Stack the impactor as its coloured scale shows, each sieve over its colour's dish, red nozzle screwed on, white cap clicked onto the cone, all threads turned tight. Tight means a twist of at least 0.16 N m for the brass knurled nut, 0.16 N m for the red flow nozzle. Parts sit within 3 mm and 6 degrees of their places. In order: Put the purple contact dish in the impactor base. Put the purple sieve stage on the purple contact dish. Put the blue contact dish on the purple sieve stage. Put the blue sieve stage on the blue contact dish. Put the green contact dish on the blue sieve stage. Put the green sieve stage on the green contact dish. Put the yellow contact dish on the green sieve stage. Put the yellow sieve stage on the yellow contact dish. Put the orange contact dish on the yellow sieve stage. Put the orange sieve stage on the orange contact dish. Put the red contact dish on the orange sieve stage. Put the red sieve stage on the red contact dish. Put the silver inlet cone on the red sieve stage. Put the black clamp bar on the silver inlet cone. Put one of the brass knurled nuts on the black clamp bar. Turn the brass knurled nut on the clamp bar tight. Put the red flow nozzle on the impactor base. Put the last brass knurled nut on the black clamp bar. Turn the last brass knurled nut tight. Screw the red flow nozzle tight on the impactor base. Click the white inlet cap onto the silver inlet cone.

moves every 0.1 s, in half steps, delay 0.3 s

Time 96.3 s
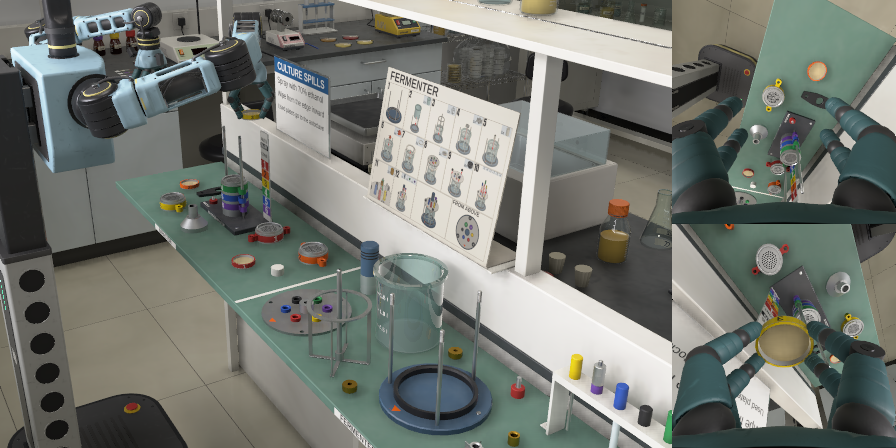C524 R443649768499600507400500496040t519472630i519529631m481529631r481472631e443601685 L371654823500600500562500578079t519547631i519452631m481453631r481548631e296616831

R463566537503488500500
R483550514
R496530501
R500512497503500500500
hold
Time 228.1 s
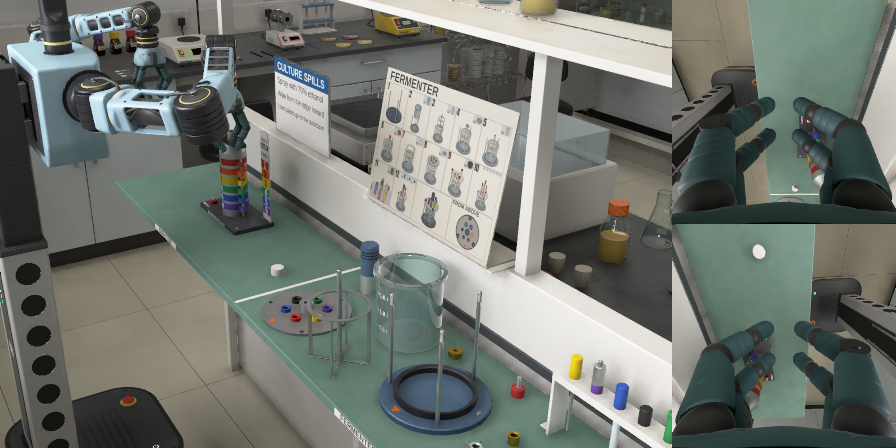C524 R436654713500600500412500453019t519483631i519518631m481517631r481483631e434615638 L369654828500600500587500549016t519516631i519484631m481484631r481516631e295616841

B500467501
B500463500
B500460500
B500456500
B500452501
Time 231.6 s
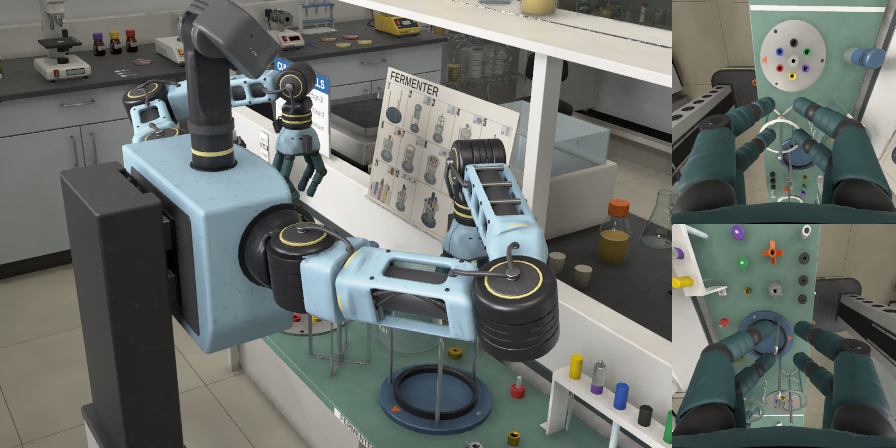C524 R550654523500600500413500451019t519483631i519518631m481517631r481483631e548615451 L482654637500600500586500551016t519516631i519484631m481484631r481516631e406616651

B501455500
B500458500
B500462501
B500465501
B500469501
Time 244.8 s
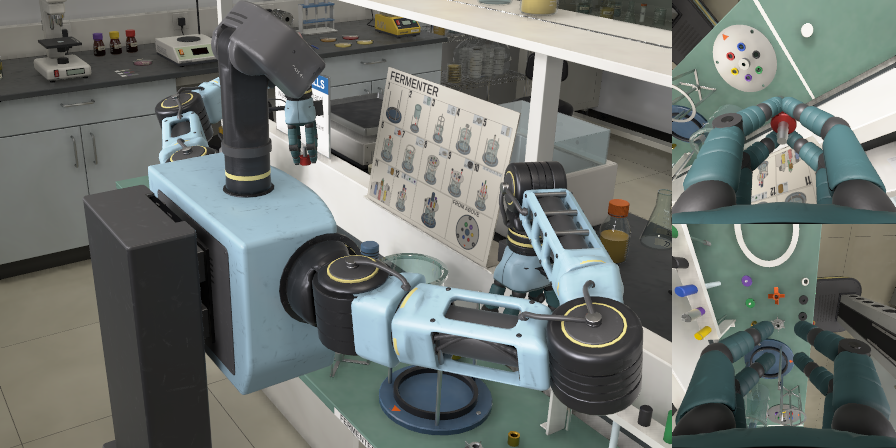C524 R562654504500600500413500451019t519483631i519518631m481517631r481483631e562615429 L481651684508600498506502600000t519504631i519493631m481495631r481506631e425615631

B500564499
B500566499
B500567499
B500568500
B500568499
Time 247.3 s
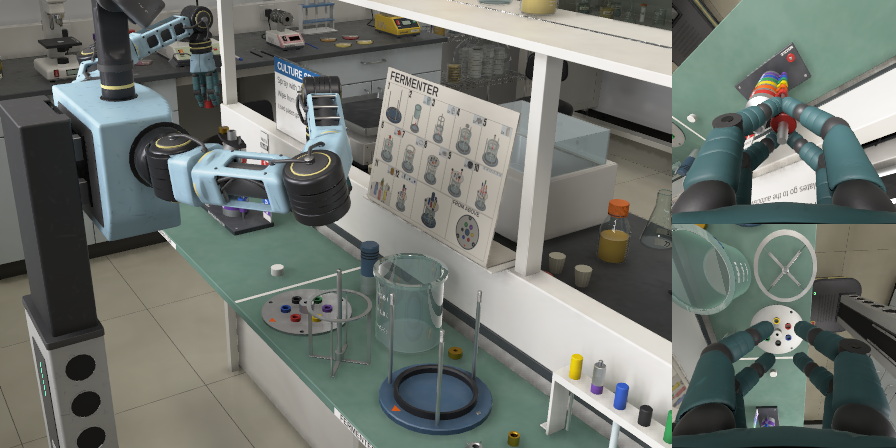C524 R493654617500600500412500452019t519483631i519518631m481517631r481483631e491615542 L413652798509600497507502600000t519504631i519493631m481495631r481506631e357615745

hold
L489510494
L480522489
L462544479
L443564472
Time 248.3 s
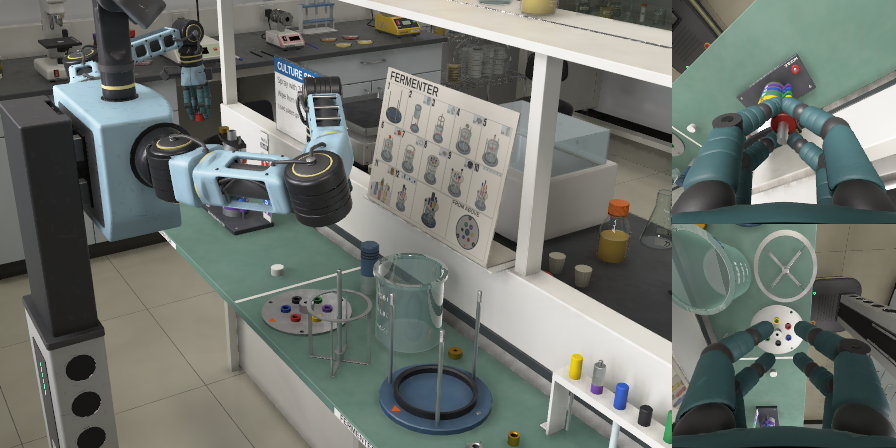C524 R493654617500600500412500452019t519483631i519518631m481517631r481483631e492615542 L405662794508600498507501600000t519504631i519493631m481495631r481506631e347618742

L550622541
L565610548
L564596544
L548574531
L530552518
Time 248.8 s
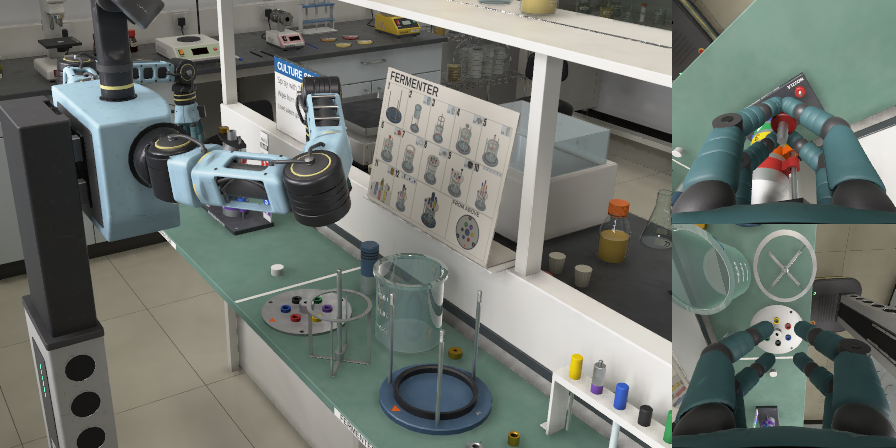C524 R493654617500600500412500452019t519483631i519518631m481517631r481483631e492615542 L402688795508600497507502600000t519504631i519493631m481495631r481506631e345621742

L514528508
hold
hold
hold
hold
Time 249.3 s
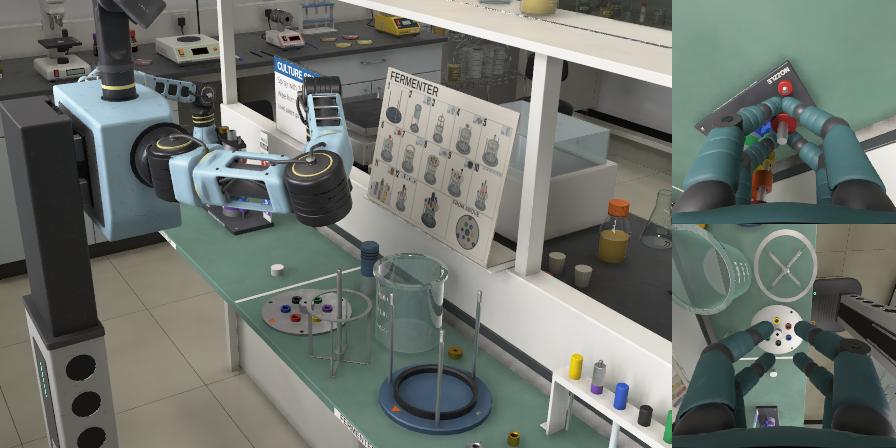C524 R493654617500600500412500452019t519483631i519518631m481517631r481483631e492615542 L411703802508600497507502600000t519504631i519493631m481495631r481506631e361626746

hold
L500510497
L499524496
L499548496e523510503
L497562497
L499562499
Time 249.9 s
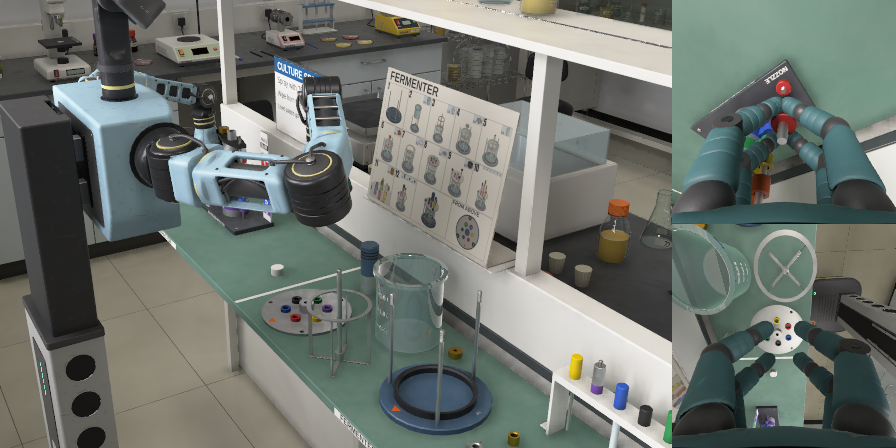C524 R493654617500600500412500452019t519483631i519518631m481517631r481483631e492615542 L412705802508600498507502600000t519504631i519493631m481495631r481506631e361626746

L499554499
L499540499
L497526497
L500518497
L500512497
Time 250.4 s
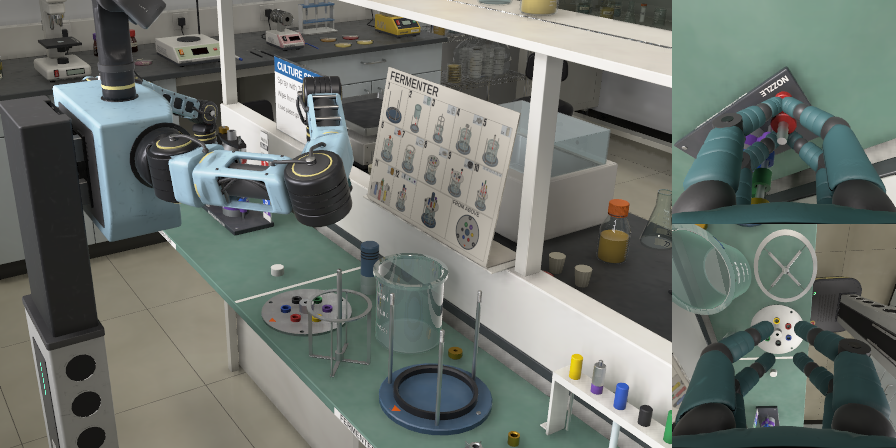C524 R493654617500600500412500452019t519483631i519518631m481517631r481483631e492615542 L411717802508600497507502600000t519504631i519493631m481495631r481506631e366629746

L500508497
Lt500493497i500511495m500509496r500492496
Li500512494m500511495r500491495
Lt500491496i500514494m500512494r500489495
Li500515493m500513494r500488494
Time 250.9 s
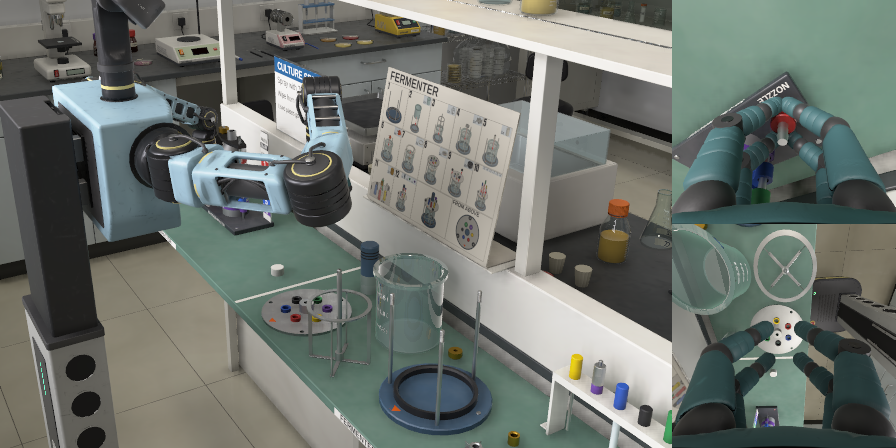C524 R493654617500600500412500452019t519483631i519518631m481517631r481483631e492615542 L411720802508600498506502600000t519504631i519493632m481494631r481506631e368632746

hold
R507500496 Lt500493496i500513493m500511494r500490495
R520500491 L501498499t500501499i500504497m500502498r500498498
R547500484500498500500 L501496499t500510500i500494499m500492500r500508500
R578500476503492500500 Lt500513500i500490500m500489500r500511501
R606502467503486500500 L499486499i500490500
R629504459504478499500 L497474497i500492500
R637520450506472497500 L492450497i500497500
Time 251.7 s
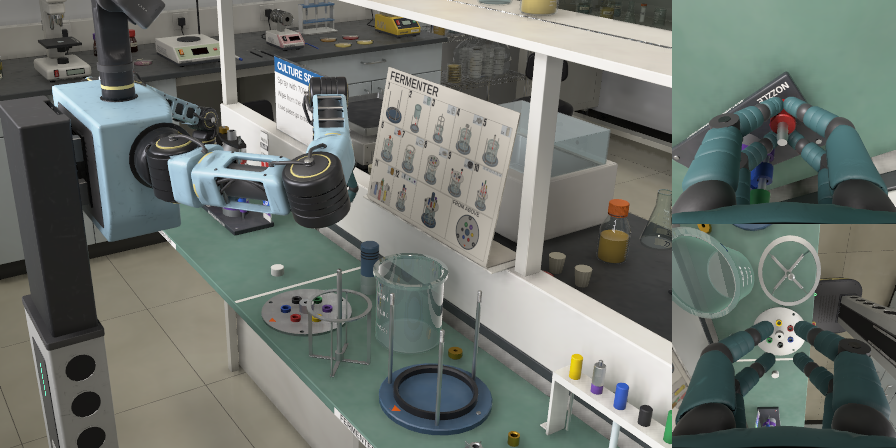C524 R497654616500600500413500451019t519483631i519518631m481517631r481483631e491616541 L411720802508600498507502600002t519509631i519491631m481491631r481509630e368632746

R633544443507466496500 L484422496
R614576439507462496500 L466406483i500501500
R592604436508460494500 L438402466500500503500
R572624436508460494500 L428410439
R559636438510460493500 L438418410500500503500
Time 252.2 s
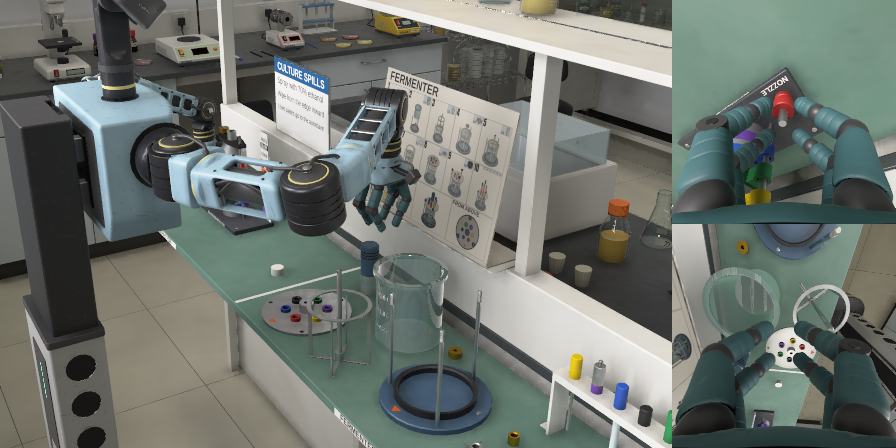C524 R523658608499600504423502437019t519483632i519517631m481517631r481483631e490618539 L410712802508600498507501600019t519517631i519482631m481483631r481517631e364628746

R558638442510460493500 L469424387499500504500
R564638450508460494500 L508422376499500504500
R581626470507462493500e524524535 L537422375499500504500
R599606503507464493500e543532571 L554420375499500504500
R600592530507470493500e548536593 L558420377499500504500
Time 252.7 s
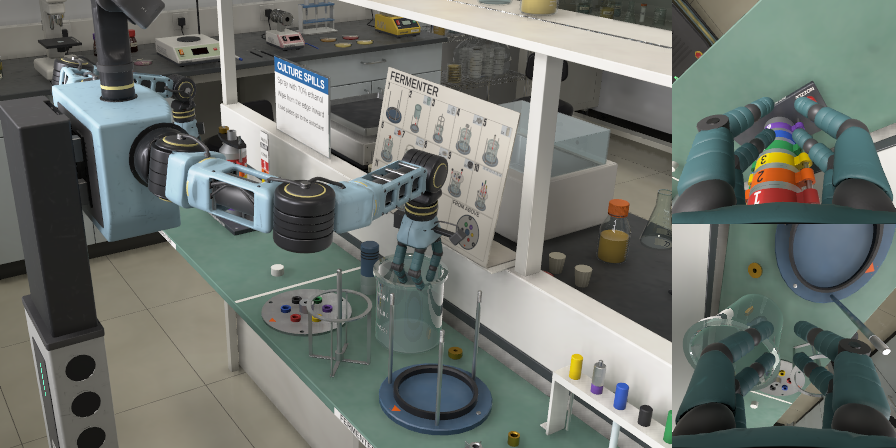C524 R538684596499599511444508418019t519483632i519517631m481517631r481483631e487624534 L400694787507600499506500600018t519517631i519483631m481483631r481517631e341622740

R579592542507476493500 L558420377499500504500
R548588537504484493500 L556420378499500504500
R524574524 L555420377499502504500
R507550513 L555420374499500504500
R501528507500498497500 L558420374499500504500
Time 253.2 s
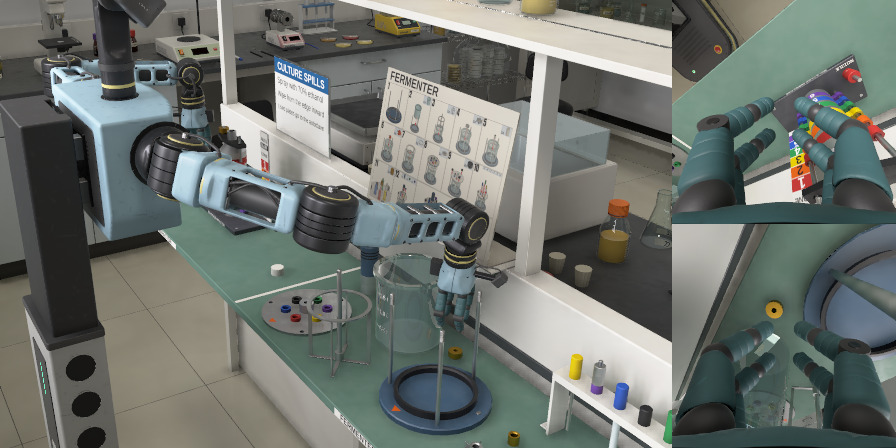C524 R556706598498599516463514408019t519483632i519517631m481517631r481483631e494631548 L411677762504600500506499600018t519517631i519483631m481483631r481517631e336620737

L555424380499500504500
L551430392
L541442411
L530456433
L517472455
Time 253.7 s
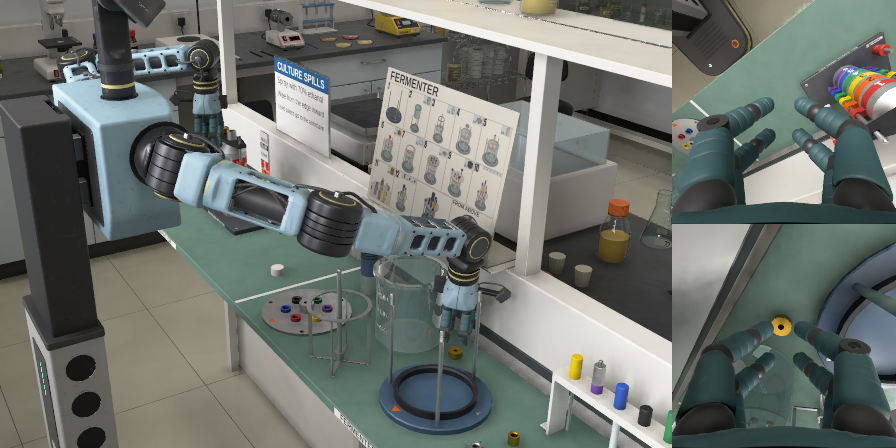C524 R559715601500599516466515407019t519483632i519517631m481517631r481483631e496636555 L423661737501600501506499600018t519517631i519483631m481483631r481517631e345618741

L508486475
hold
hold
L497498500499500501500
hold
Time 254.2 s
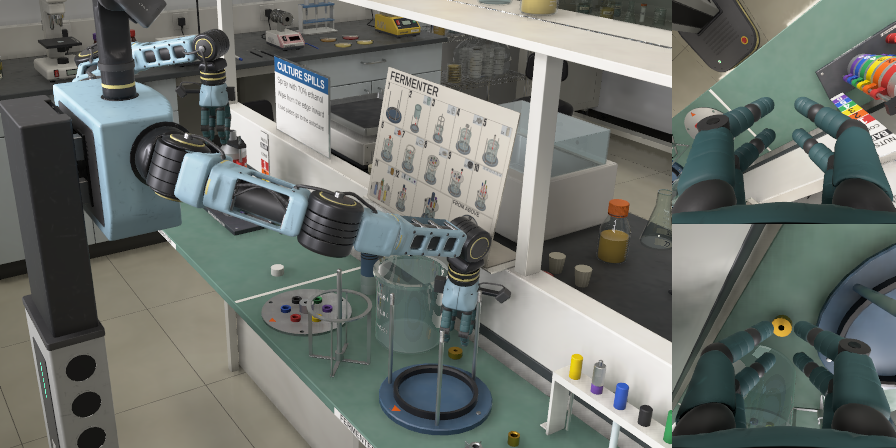C524 R559715601500599516467515407019t519483632i519517631m481517631r481483631e496636555 L428654726500600501506499600018t519517631i519483631m481483631r481517631e355616745

hold
L499500499
hold
hold
R497498500
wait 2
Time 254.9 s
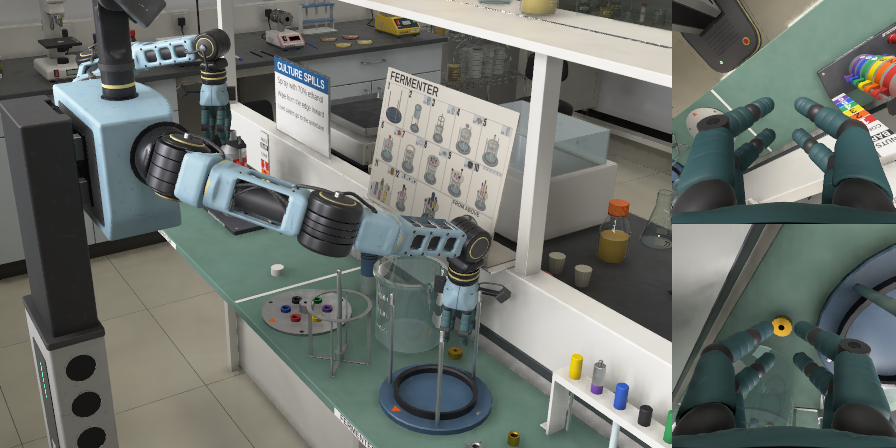C524 R559715601500599516466515407019t519483632i519517631m481517631r481483631e496636555 L428654726500600500506500600018t519517631i519483631m481483631r481517631e356616745

hold
R499504501
R500512506
R499526510
R499538510
R499546510
R497546508
R497540508
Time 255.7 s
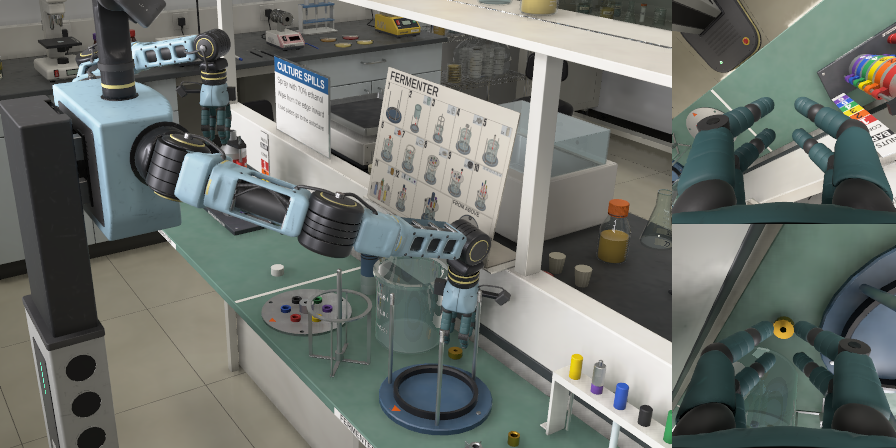C524 R559717602500599516466515407019t519483632i519517631m481517631r481483631e496637557 L428654726500600500506500600018t519517631i519483631m481483631r481517631e356616745

R497530506
hold
R497508500
hold
hold
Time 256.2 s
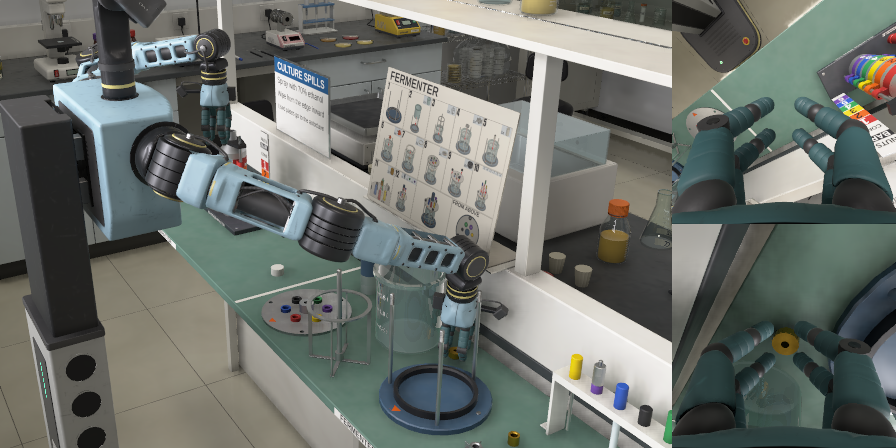C524 R559726604500599516466515407019t519483632i519517631m481517631r481483631e496641562 L428654726500600500506500600018t519517631i519483631m481483631r481517631e356616745

R499498499
hold
Rt500506500i500495500m500494500r500505500
R497500500
Rt500506500i500495500m500494500r500505500
Rt500506500i500495500m500494500r500505500
Rt500506500i500495500m500494500r500505500
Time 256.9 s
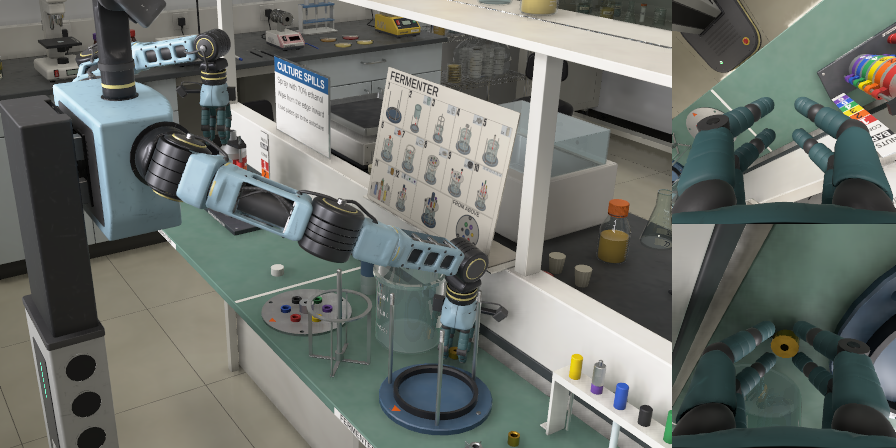C524 R559727604500599516466515407014t519485632i519515631m481515631r481485631e496642563 L428654726500600500506500600018t519517631i519483631m481483631r481517631e356616745

R499498499t500506500i500495500m500494500r500505500
Ri500495500m500495500r500505500
Rt500502499m500498499
Rt500505497i500493497m500493496r500507497
Rt500508496i500490495m500489495r500510495
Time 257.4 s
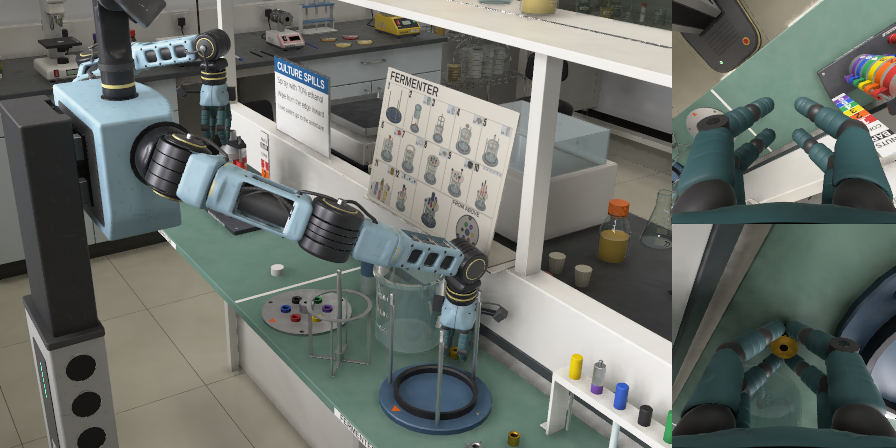C524 R559727604500599516466515407000t519494632i519509631m481507632r481492631e496642563 L428654726500600500506500600018t519517631i519483631m481483631r481517631e356616745

R497490497t500510495i500486493m500484493r500514493
R496474496m500485493
R494444492
R493410484t499507498
R489378477t499506498m500490495
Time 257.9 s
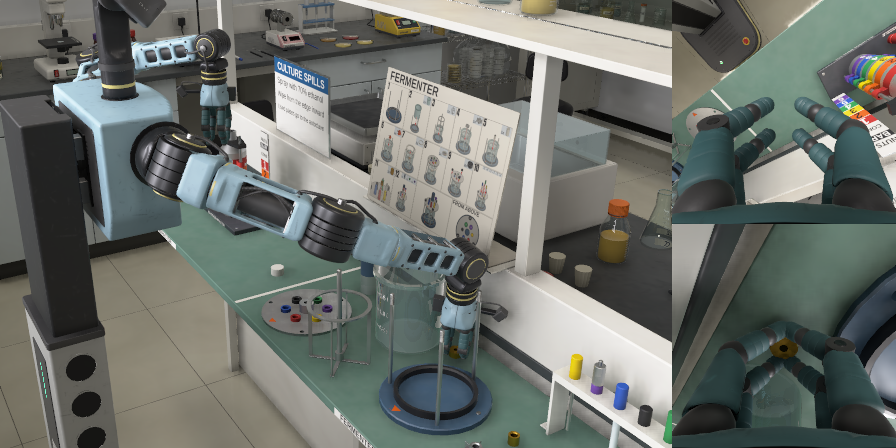C524 R559726604500599516466515407000t519498629i519504630m481502630r481496630e496642563 L428654726500600500506500600018t519517631i519483631m481483631r481517631e356616745

R482356468
R470346459499490501500t499503498i500492497m500493497r500508497
R460342455496474499500t499507497i500489495m500490495r500511495
R448344465496452496500t499503498i500493496m500493496r500508496
R435348486493432493500t499507497i500489494m500490494r500511494
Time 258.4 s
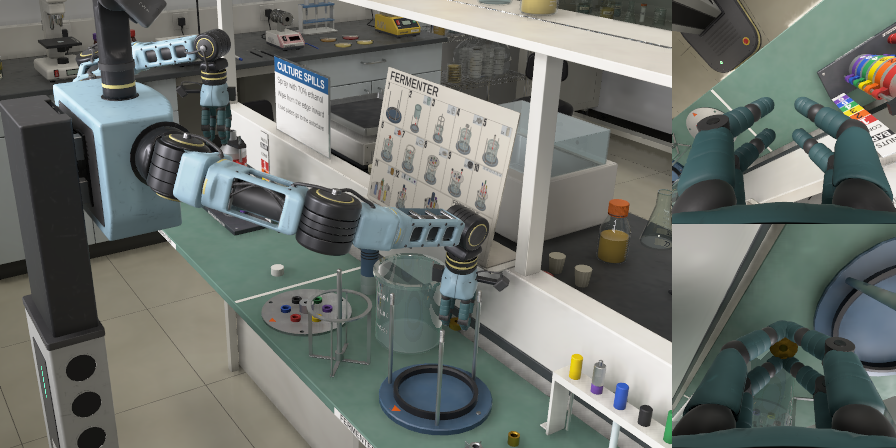C524 R557705600501599516467515407000t520499630i519505630m481502630r481496630e495633552 L428654726500600500506500600018t519517631i519483631m481483631r481517631e356616745

R424364520492418494500t499502499i500493497m500494497r500507497
R417386552489408494500t499507497i500488495m500489495r500512494
R415406577489404494500e514474523 Le504500499
R418422591490402496500
R420434598492402497500i500488494
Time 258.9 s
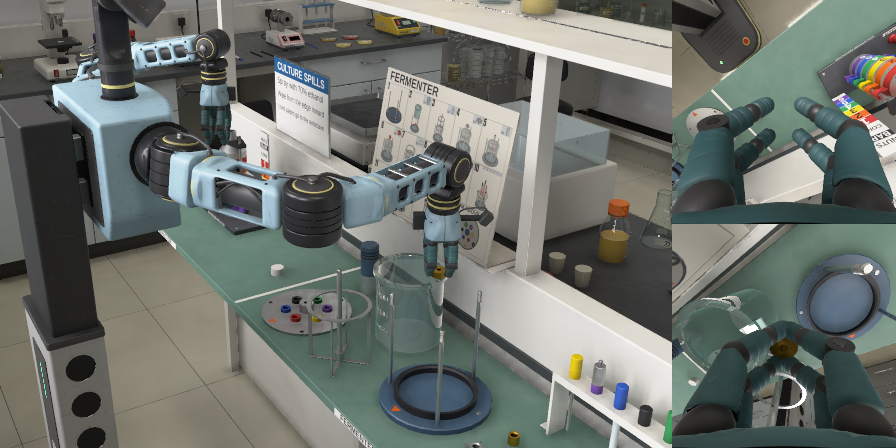C524 R545675597500599512506512401000t520499630i519505630m481502630r481496630e489623538 L428654725500600500506500600018t519517631i519483631m481483631r481517631e356616745

R422446601490402499500m500489494
R425458603492402500500
R429468608493402501500
R434476609492402503500t499500500i500496498m500497499r500504499
R437482612493402504500t499507497i500487494m500489494r500512494
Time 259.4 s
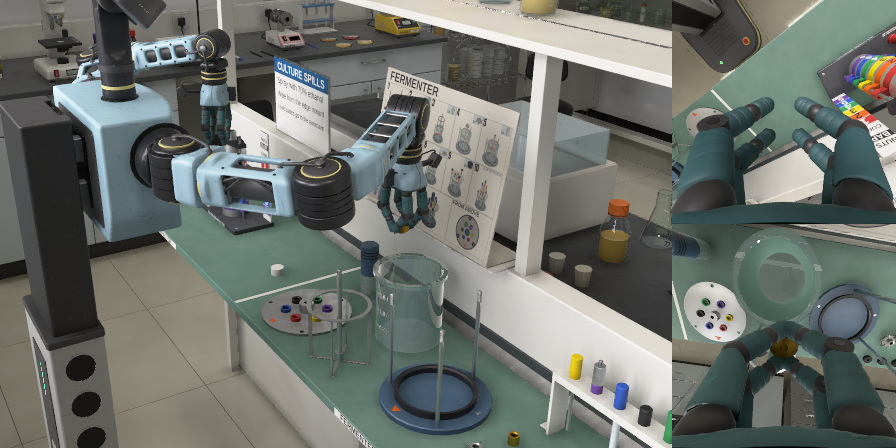C524 R529661615498600503569504427000t520499630i519505631m481502630r481496630e494618545 L428654726500600500506500600018t519517631i519483631m481483631r481517631e356616745

R437484615493404504500e523484613
R435486616494404506500e516484620
R432486619496404507500t499498500i500498499m500500499r500502499e506474624
R430486622496404510500t499507496i500487493m500489494r500513493e495466630
R427484630496406510500e480458639
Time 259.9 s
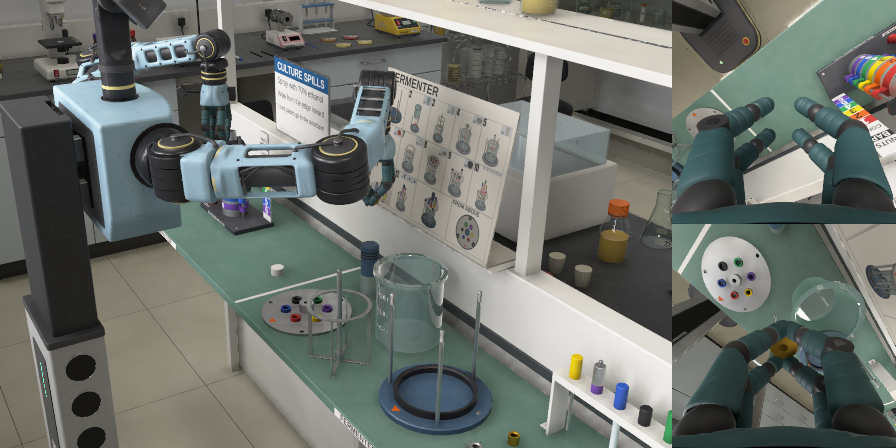C524 R516656638497600495599503489000t520499630i519505631m481502630r481495631e500616565 L428654726500600500506500600018t519517631i519483631m481483631r481517631e356616745

R424484636494406511500r500513494e465460649
R425484637496414510500
R427486630497426511500t499501499i500494497m500495498r500506497
R438486610499446507500m500496498r500506497
R453490581501470504500
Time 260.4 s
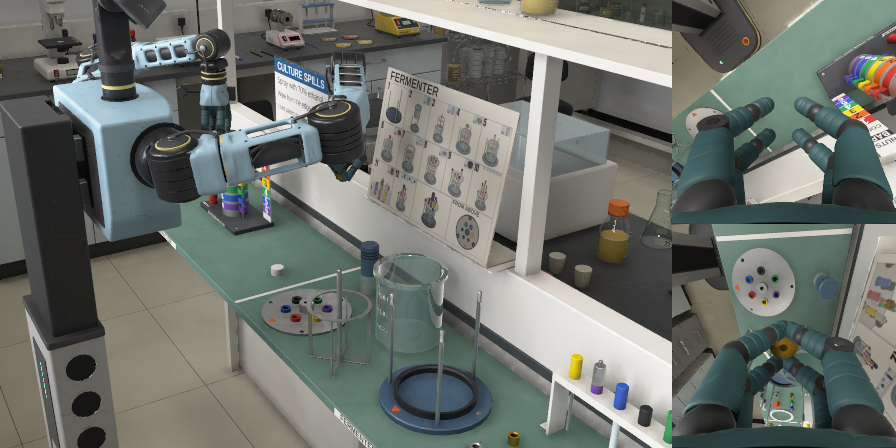C524 R501653665495599487584511554000t520499630i519505631m481502630r481496631e498609593 L428654726500600500506500600018t519517631i519483631m481483631r481517631e356616745

R470492550t499508497i500488494m500488494r500513494
R486496523
Rt499503498i500492496m500493496r500508496
Rt499500499i500496498m500498499r500504498
hold
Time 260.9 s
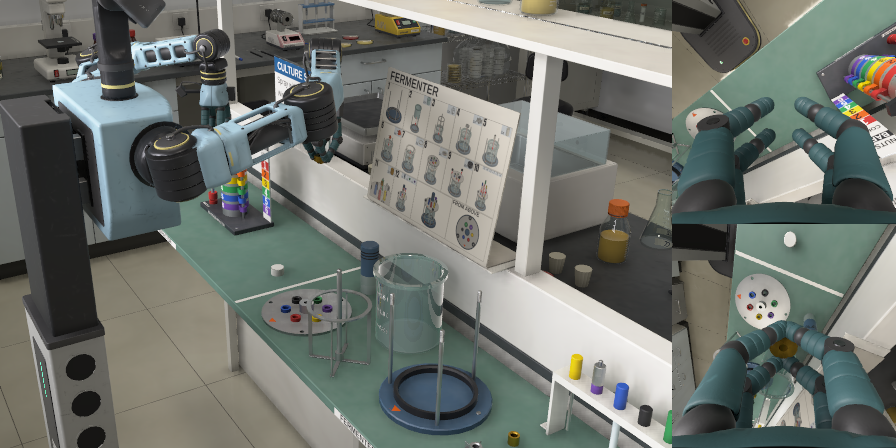C524 R490651685495599484563515576000t520499630i519505630m481502630r481496631e487607616 L428654726500600500506500600018t519517631i519483631m481483631r481517631e356616745

Rt499504498i500491496m500492496r500509496
Rt499505497i500489495m500490495r500511494
Rt499508497i500488494m500488494r500513494
R500498494t499505498i500490496m500491496r500511495
R501500493
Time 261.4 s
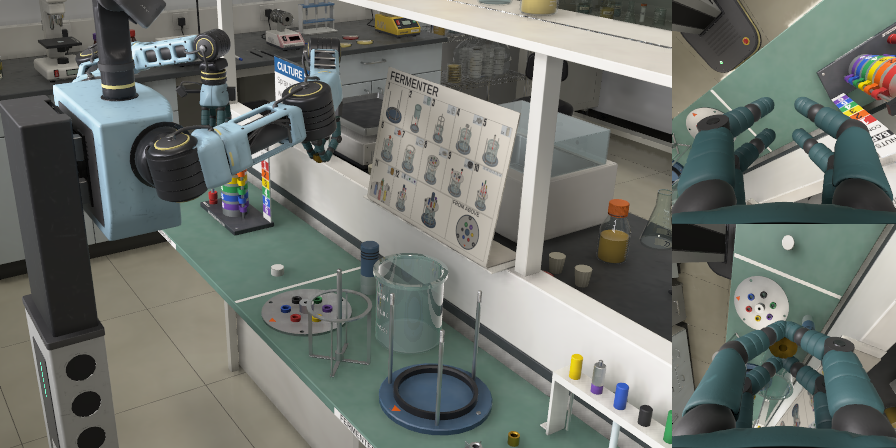C524 R490651686495599485563515576000t520498630i519504630m481502630r481496631e486607618 L428654726500600500506500600018t519517631i519483631m481483631r481517631e356616745

Rt499502499i500493497m500495497r500507497
Ri500494497m500496498r500506497
R499498496t499508497i500488494m500488494r500513494
Rt499502499i500494497m500495498r500507497
Ri500495498m500496498r500506498
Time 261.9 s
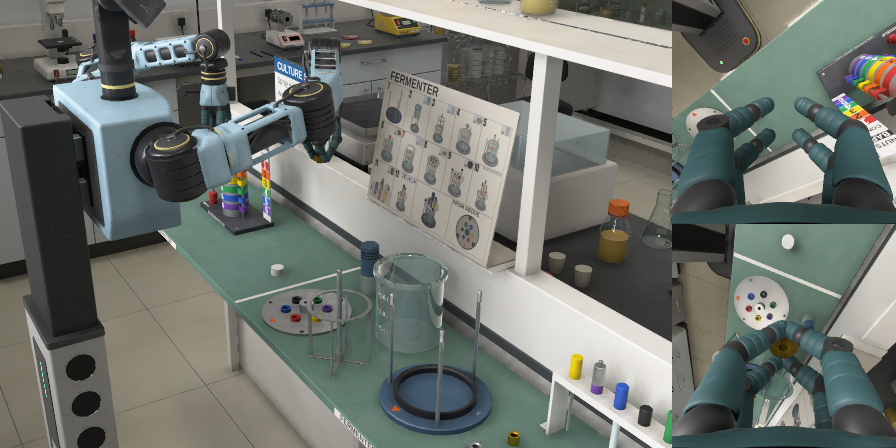C524 R490651685495599485564515576000t520498630i519505631m481502630r481496631e487607617 L428654726500600500506500600018t519517631i519483631m481483631r481517631e356616745

Rt499500500i500497499m500498499r500503499
Rt499501499i500496498m500497498r500505498 B500504500
B500510500
B500518500
Rt499503499i500493497m500494497r500508496 B500526500
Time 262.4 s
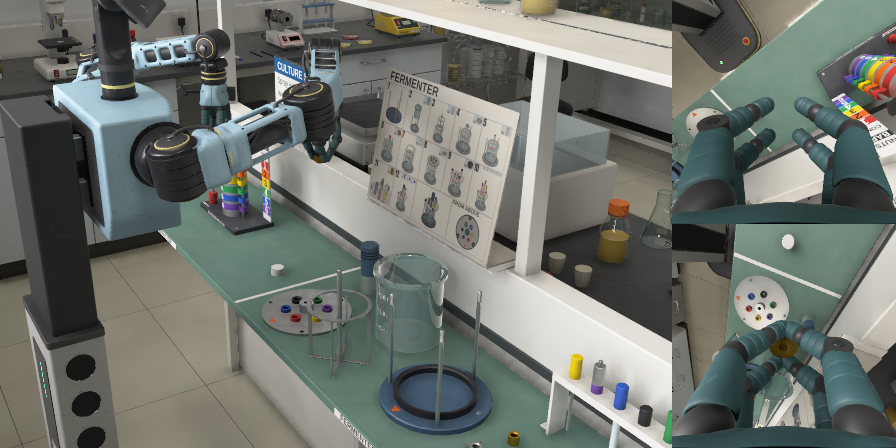C524 R490651685495599485563515576000t520498630i519505631m481502631r481495631e487607617 L428654726500600500506500600018t519517631i519483631m481483631r481517631e356616745

Rt499504498i500492496m500492496 B500534500
B501540500
Rt499509497i500488494m500488494r500512494 B501546500
Rt499504499i500492497m500493497r500508496 B500550499
Rt499503498i500493497m500494497r500507496 B500555499
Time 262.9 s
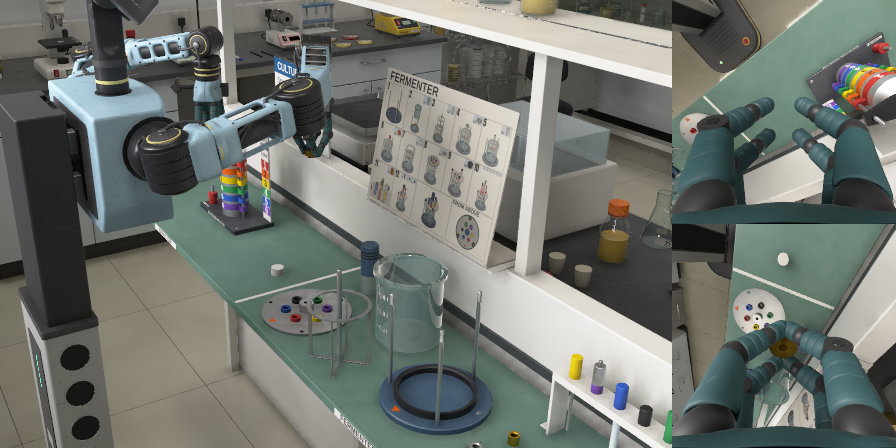C524 R484651696495599485564515576000t520498630i519504631m481502630r481496631e481607626 L422654736500600500506500600018t519517631i519483631m481483631r481517631e351616754

Rt499499500i500498499m500499500r500502499 B500558500
Rt499500499i500497498m500498499r500503498 B500561500
Rt499509497i500488494m500488494r500513494 B500562500
Rt499504498i500493496m500493496r500508496 B501563499
B501563500
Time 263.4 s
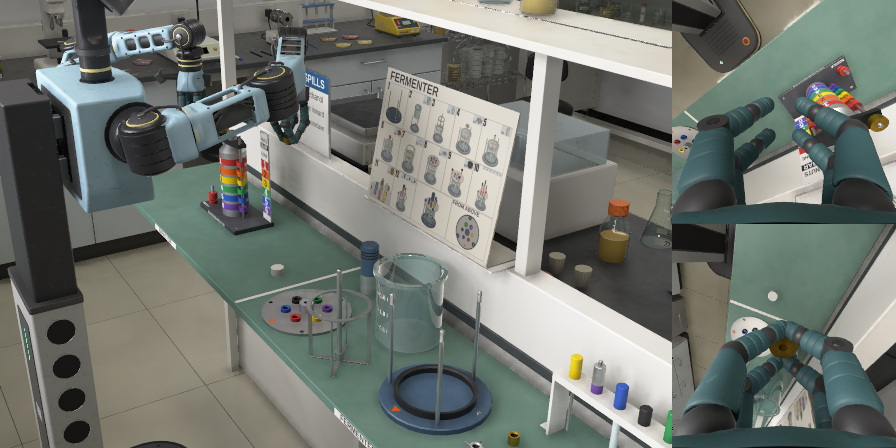C524 R470651720495599485564515576000t520498630i519505631m481502630r481495631e468607650 L408654761500600500506500600018t519517631i519483631m481483631r481517631e337616778

Rt499500499i500497498m500498499r500504498 B500561500
Rt499508496i500488494m500488494r500513493 B500559500
Rt499504498i500490496m500492496r500510495 B500555499
B501551499
B500546500
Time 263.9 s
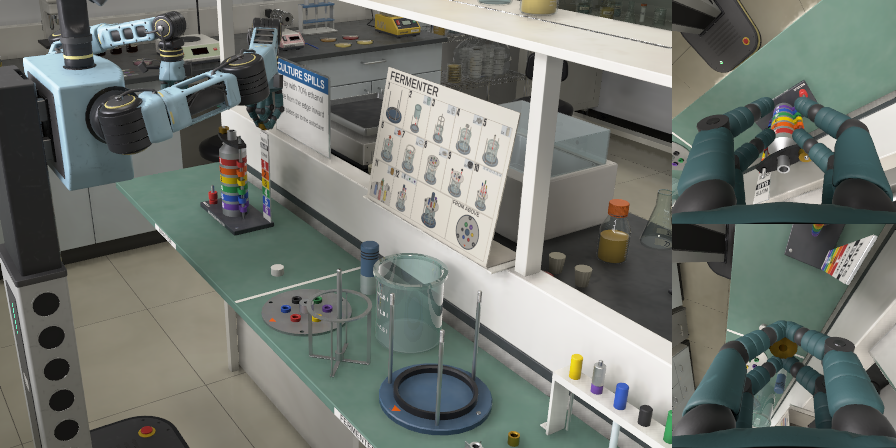C524 R453651749495599485564515576000t520498630i519505630m481502630r481496631e451607678 L391654790500600500506500600018t519517631i519483631m481483631r481517631e321616806

Ri500491496r500509496 B500541500
B500534500
Rt499508497i500488494m500488494r500513494 B501527500
Rt499504498i500492496m500493497r500509496 B500520500
Rt499503498i500493496m500494497r500508496 B500512500
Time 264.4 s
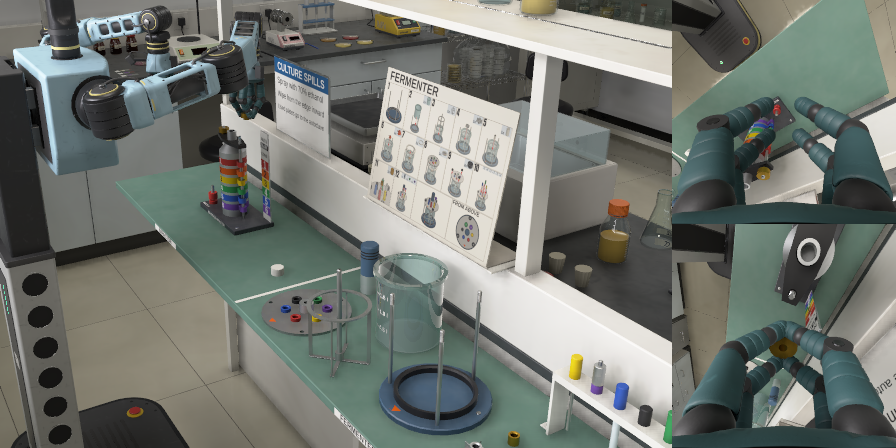C524 R441651770495599485564515576000t520498630i519505631m481502630r481496631e438607700 L379654811500600500507500600018t519517631i519483631m481483631r481517631e308616829

Rt499502499i500495497m500496498r500506497
Rt499503498i500493496m500494497r500508496
Rt499508497i500488494m500488494r500513494
Rt499504498i500491496m500492496r500510495
hold
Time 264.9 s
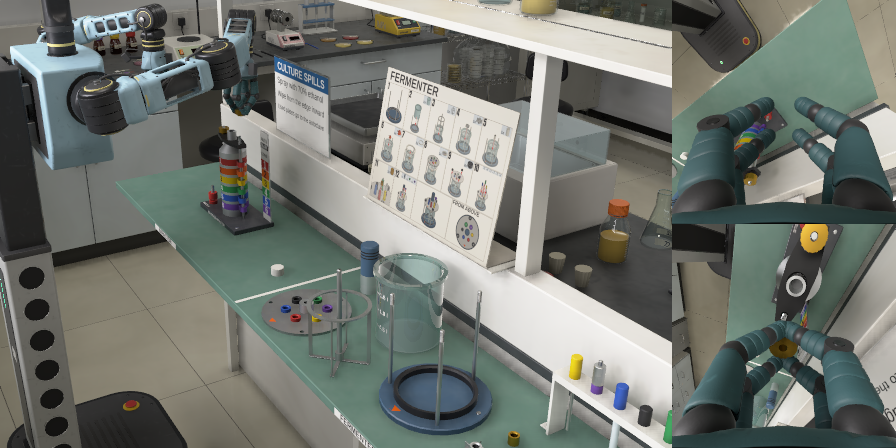C524 R437651776495599485564515576000t520498630i519505630m481502630r481496631e433607708 L375654817500600500507500600018t519517631i519483631m481483631r481517631e303616837

Rt499502498i500493497m500494497r500507496
Rt499503499i500492497m500493497r500509496
Rt499505498i500490496m500492496r500510495
Ri500490495m500491495r500511495
Rt499509497i500488494m500488494r500513494
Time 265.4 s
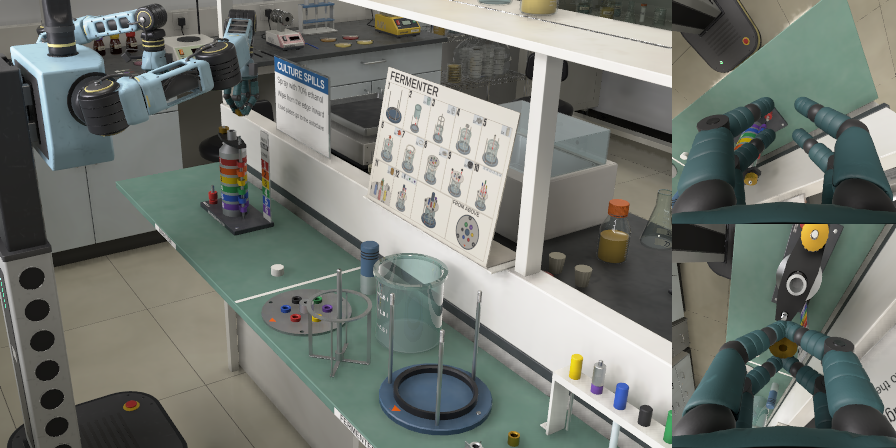C524 R437651776495599485564515576000t520498630i519504630m481502630r481495631e433607708 L375654817500600500507500600018t519517631i519483631m481483631r481517631e303616836

Rt499503499i500493497m500494498r500508497
Rt499502499i500495498m500496499r500506498
Rt499508496i500488493m500489494r500513493
R500502494t499499500i500499499m500501499r500501499 L501502496
R506512483i500498499m500500499r500502499 L508512491
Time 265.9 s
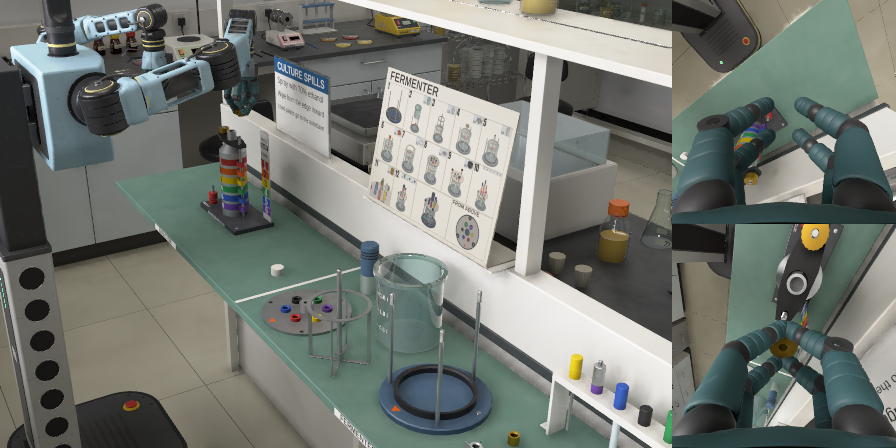C524 R437651776495599485564515576000t520499631i519505631m481502630r481495631e433607708 L375654817500600500507500600018t519517631i519483631m481483631r481517631e303616837

R511524475t499507496i500487494m500488494r500513493 L518526487499496499500
R514536472500498500500t499503498i500493497m500494497r500508496 L535552482497486494500
R511540475t499508497i500488494m500488495r500513494 L551576474496474490500
R506530483t499503498i500493496m500494497r500508496 L565598469490456484500
L573614466486444480500
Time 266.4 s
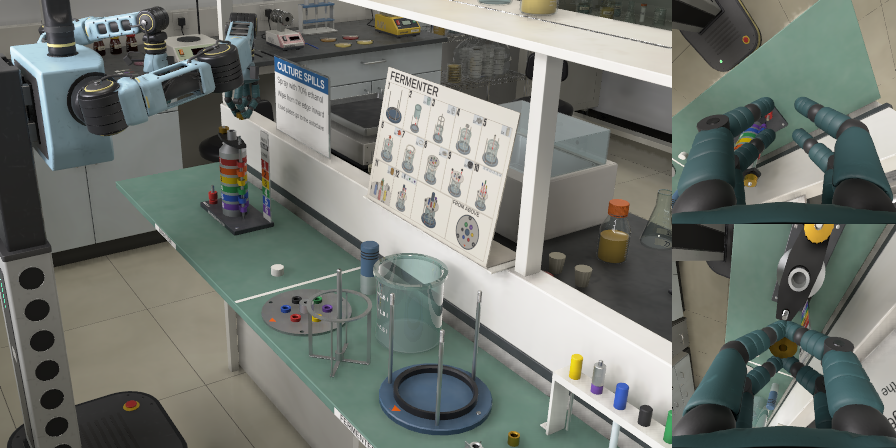C524 R438654774495599485564515576000t520499630i519505631m481502630r481495631e435608706 L377657816500600499505501600018t519517631i519483631m481483631r481517631e304616837

Rt499500499i500496498m500497498r500505498 L578622464482434476500
Rt499504498i500491496m500493496r500509495 L579626463479430476500
Rt499505497i500489495m500490495r500512494 L582626460476430476500
Rt499506497i500489495 L581624462473434479500e549544498
L575616465476444482500
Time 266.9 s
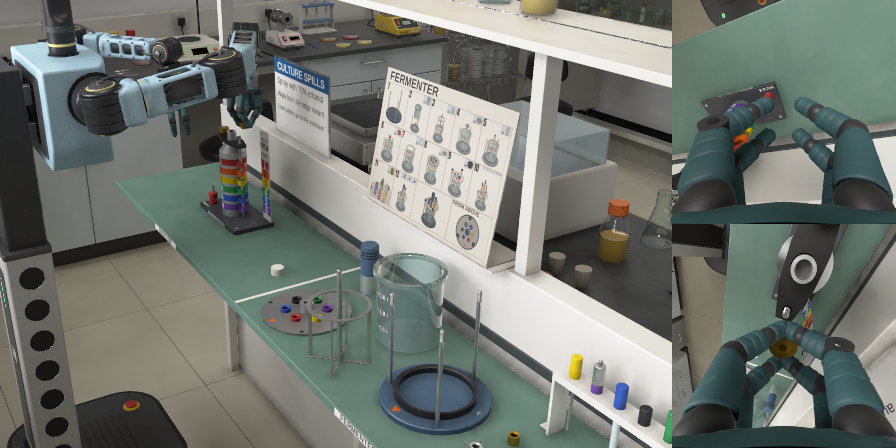C524 R439658772495599485563515576000t520498630i519505630m481502630r481495631e437610704 L392678811512599493472510595018t519517631i519483631m481483631r481517631e311621838

Ri500488494m500489494r500513494 L562604469480456486500
L545582474487472490500
Rm500490495r500512494 L530558482
L516532490
Ri500489495
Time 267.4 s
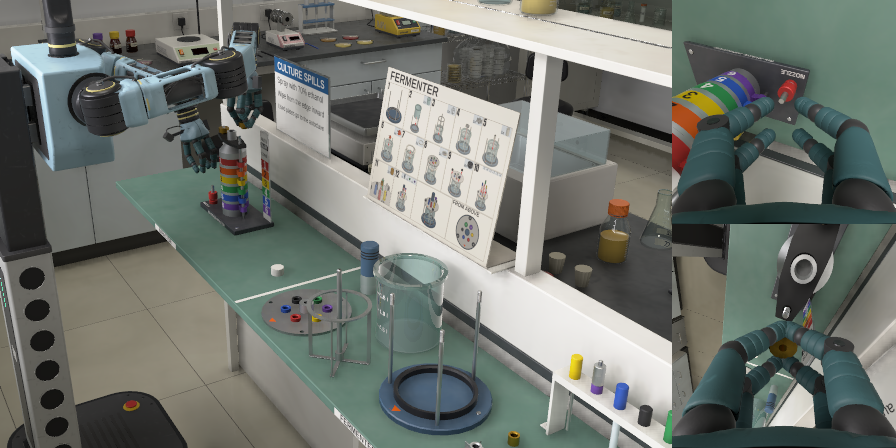C524 R440658772495599485563515576000t520498630i519505631m481502630r481495631e437610703 L407703804528595486439529574018t519517631i519483631m481483631r481517631e322630838

hold
hold
R497500497t499505498
R487504501 L500506497
R479510507r500511495 L500514494501502499500
R475520509t499504498i500491496m500492496r500510495 L500528494501504499500
